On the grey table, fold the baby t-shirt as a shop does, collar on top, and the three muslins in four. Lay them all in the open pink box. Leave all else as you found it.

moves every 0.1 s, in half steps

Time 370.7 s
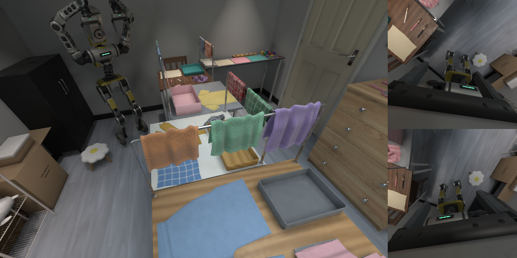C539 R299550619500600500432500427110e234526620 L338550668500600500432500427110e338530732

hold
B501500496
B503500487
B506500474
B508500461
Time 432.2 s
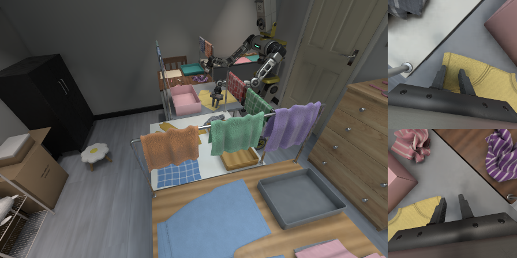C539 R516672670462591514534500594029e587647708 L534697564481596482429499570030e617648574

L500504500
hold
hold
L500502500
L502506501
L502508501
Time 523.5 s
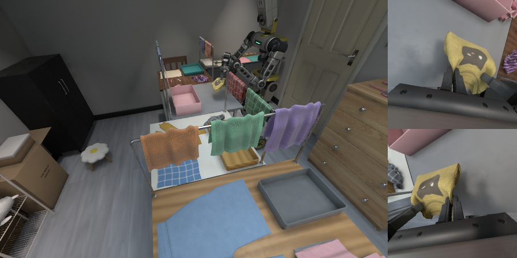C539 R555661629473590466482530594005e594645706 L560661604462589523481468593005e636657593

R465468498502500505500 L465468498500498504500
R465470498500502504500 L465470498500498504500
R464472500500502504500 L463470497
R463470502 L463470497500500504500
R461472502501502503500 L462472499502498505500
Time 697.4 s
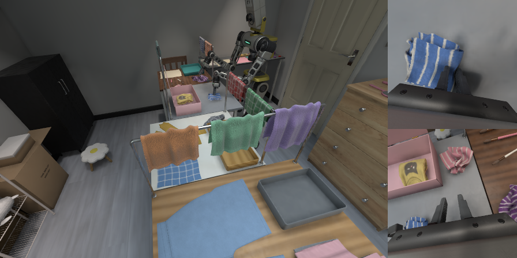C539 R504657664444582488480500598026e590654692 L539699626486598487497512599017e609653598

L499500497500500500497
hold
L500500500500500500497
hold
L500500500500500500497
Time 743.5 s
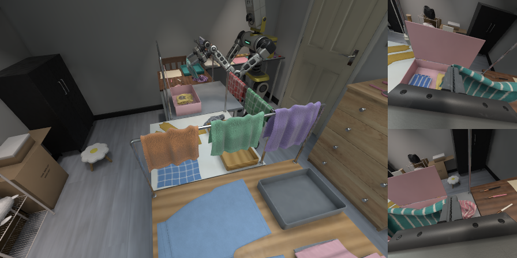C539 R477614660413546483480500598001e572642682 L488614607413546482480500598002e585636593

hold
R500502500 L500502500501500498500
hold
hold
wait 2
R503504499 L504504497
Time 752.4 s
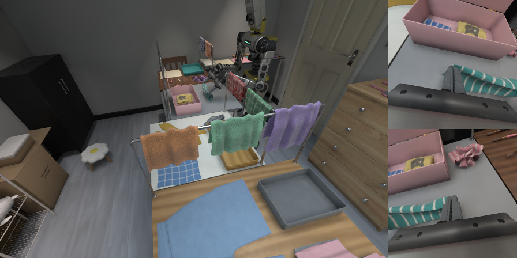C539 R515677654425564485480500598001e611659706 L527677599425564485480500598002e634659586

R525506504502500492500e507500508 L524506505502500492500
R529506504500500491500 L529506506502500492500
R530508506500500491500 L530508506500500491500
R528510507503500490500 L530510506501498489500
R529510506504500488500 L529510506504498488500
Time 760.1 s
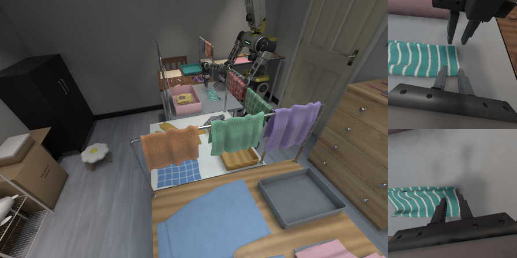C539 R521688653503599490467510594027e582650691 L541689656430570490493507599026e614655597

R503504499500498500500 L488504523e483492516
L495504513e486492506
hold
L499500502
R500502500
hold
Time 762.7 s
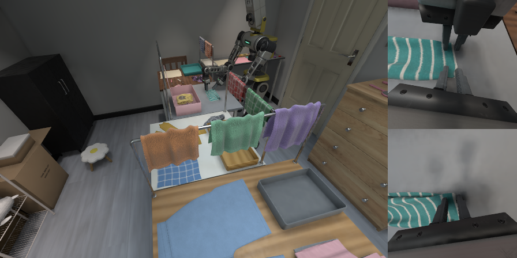C539 R522699653503600491467510594022e584651691 L538698657429570490494507600020e610653599

R504504493499500497497 L500504496501500498497
R505504491 L500504496
R502504492498500499497 L501504494500500500497
R503506490 L499504493
R503506490498500499497 L499506493501500498497
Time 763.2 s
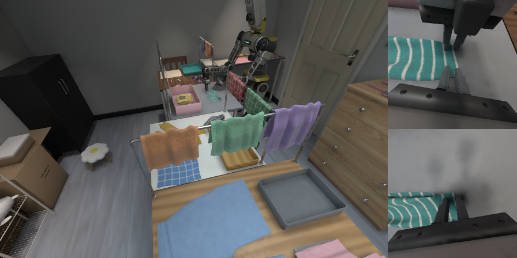C539 R522699652503600491467510594015e584651691 L538698657429570491494507600011e610654598

L499506493
R504506493498500499497 L501506494498500499497
L500506496
R502506496498498499497
hold
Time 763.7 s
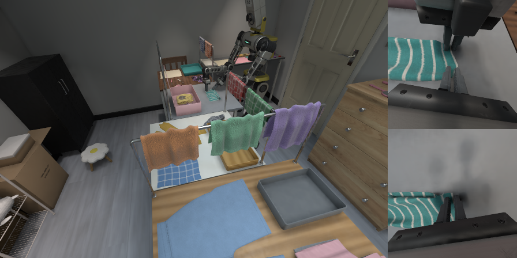C539 R522700651503599490467511594010e584651690 L538698656429570491494507600009e610654597

R500506500501500498497
hold
hold
R500506500500500500497 L499506497501500498497
hold
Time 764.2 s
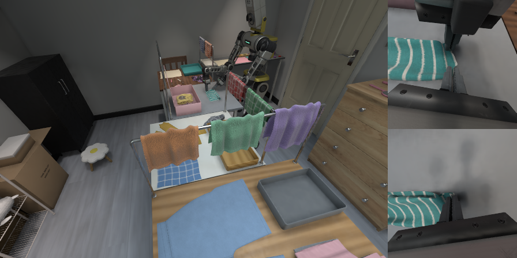C539 R522699650503599490466511594001e584651690 L538697656429570491494507600005e610654597

hold
R501510503500500500497
L499508497499498497497
hold
R498508504503502499504
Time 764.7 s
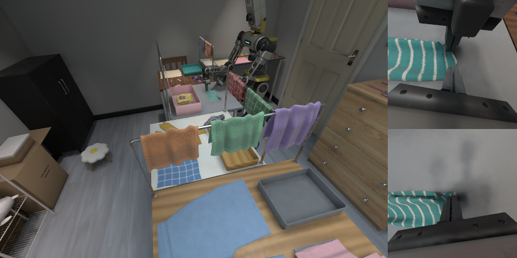C539 R523699650503599489466511594001e584651690 L538698656429570490493507600002e610654597

hold
hold
L503508499499500497504
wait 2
R499502502 L503500499501500498500
R499492502502500501500 L504492497
R498480499 L504482496502500501500
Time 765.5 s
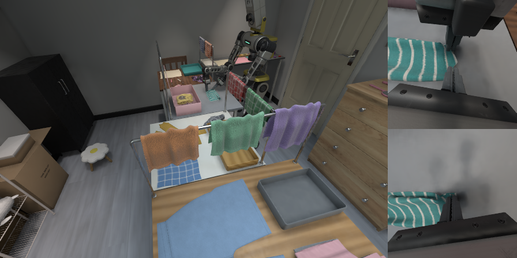C539 R522698650503599490467510594001e584651690 L538697655430571491493507600002e610654597

R497472496501500503500 L504474497
R498470495 L503472495
R497470496501500503500 L503472495502500501500
R497474496 L502478496
R497480496 L503484499
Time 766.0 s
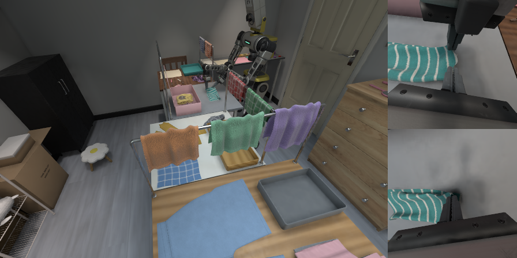C539 R522691650502600491467509594001e583650689 L539690654429570492494505600002e611654594

L502490501
R498496499 L502498501500500500500
L502500501
hold
R498502499 L502502501
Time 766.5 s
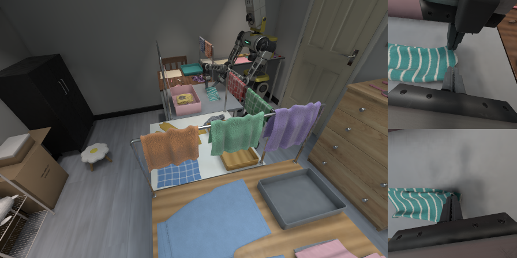C539 R522689649502600491467509594001e582650689 L539688654428569492494505600002e611654594

R498506499 L501508503
R499512502 L501514503
R498518504 L502520505
R498522504498500499500 L501522507499500497500e495498506
R500524504 L501524507
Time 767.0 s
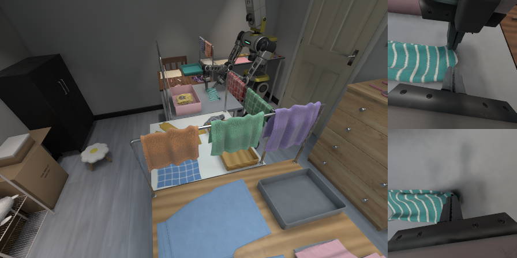C539 R522694650503600491467510594001e583651689 L538693655429570491493506600002e610654595

R500522504498500499500 L501524507
R500518504 L502522505498500499500
R499514502 L501516503
R499508502 L501508503
L501504503501502498500
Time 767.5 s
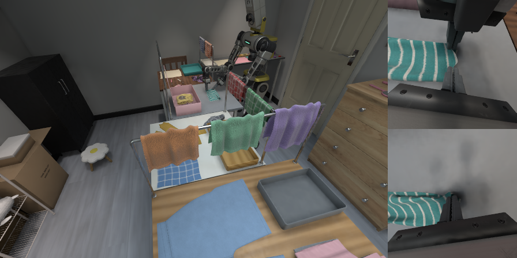C539 R522697651503599490467510594001e584651690 L539697656429570490494507600002e611654597

hold
R498500499
hold
R499500497
R501500494500500500500
R503500490
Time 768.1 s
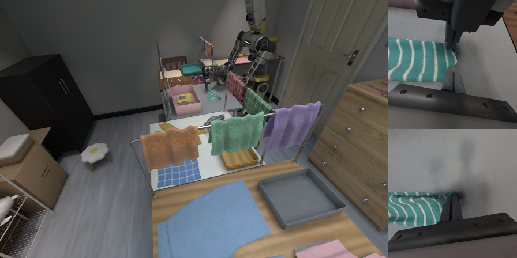C539 R522697650503599490467510594001e584651690 L538697656430570491494507600002e610654597

R504498488
R503498486
R503500486
R503500490
hold
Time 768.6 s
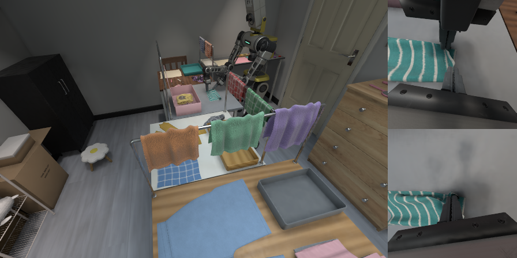C539 R524697647503599490467510594001e584651688 L538697656430570491494507600002e610654597

hold
R498500499
R498500499500500500521
hold
hold
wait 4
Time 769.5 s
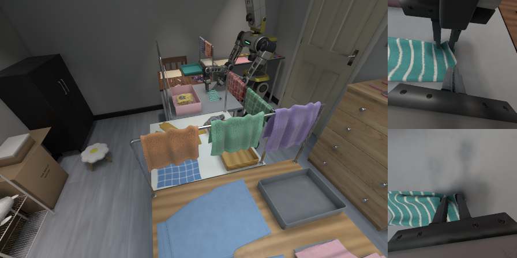C539 R523697647503599490467510594022e584651688 L539697656430571491494507600002e611654597

R502496501
R502490501499500497500
R503488504500500496500
R504488504503500495500
R504492509503500495500
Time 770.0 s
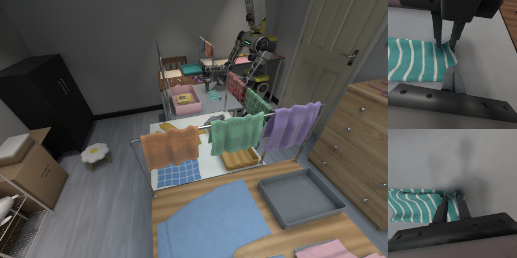C539 R524695648507599491467510594022e583650688 L539697656430571491494507600002e611654597

R505498512503498495500
R504502513503498495500
R505504512
R503502508
hold
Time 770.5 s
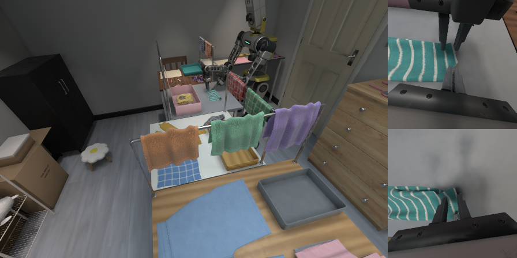C539 R525695651509599493466510594022e583650689 L539697656430571491494507600002e610654597

hold
R499502506
R500502513
R499500515 L500500500
R498500513
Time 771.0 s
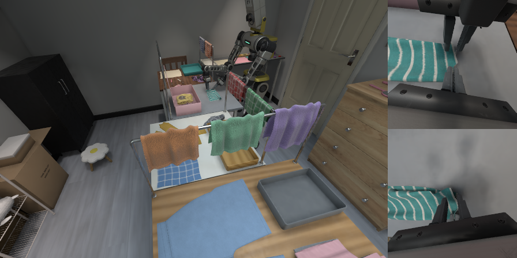C539 R525695653509599493466510594022e583651690 L539697656430571491494507600002e610654597

R498502508
R500504504
R499508502
R499512502
R500510500
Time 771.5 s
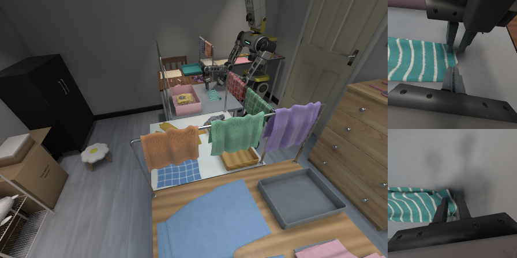C539 R525697654509599493467510594022e583651691 L539697656430571491494507600002e611654597

R501508498
R502504492
R502502487
R502500487
R502502492
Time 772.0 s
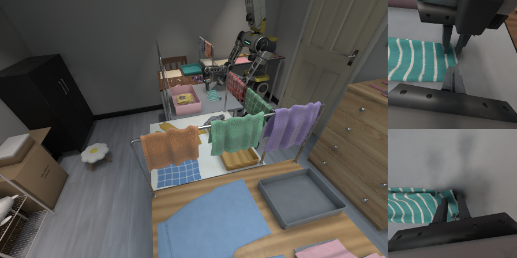C539 R525698652510599493466510594022e583651690 L539697656430571491494507600002e611654597

R500506496
R499510497
R501508498
hold
hold
